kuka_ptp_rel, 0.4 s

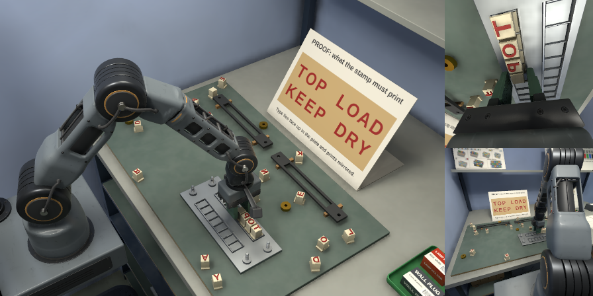R joints 20 33 107 0 41 70, 479 -151 51, 0 0 -100, -100 0 0, 30. Torso joints 504. Base. Camera -12 -851 1070, 39 62 -69, 84 -54 0

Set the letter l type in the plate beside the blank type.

PTP_REL {A1 0.82, A2 -1.79, A3 -2.12, A4 0.16, A5 3.11, A6 -4.13}
